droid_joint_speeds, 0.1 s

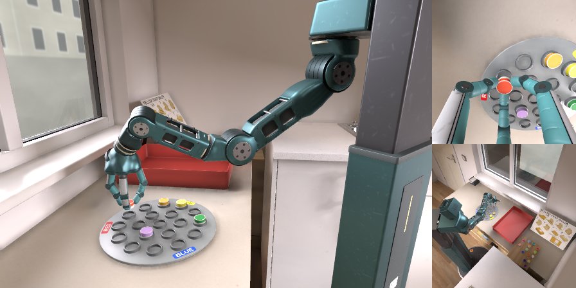R joints -70 49 68 -21 -82 -151, 315 541 875, 0 0 -100, -79 -61 0, 24, tips 0 -20 152, 19 11 152, -17 10 152. Torso joints 584. Base. Camera -394 735 1239, 79 -55 -27, -58 -82 -1

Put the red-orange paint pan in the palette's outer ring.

[0.00, 0.00, 0.00, 0.00, 0.00, 0.00, 0.93, 0.000, 0.000, 0.000, 0.000, 0.000, 0.000, 0.000, 0.000, 0.000, 0.000, 0.000, 0.000, 0.00]
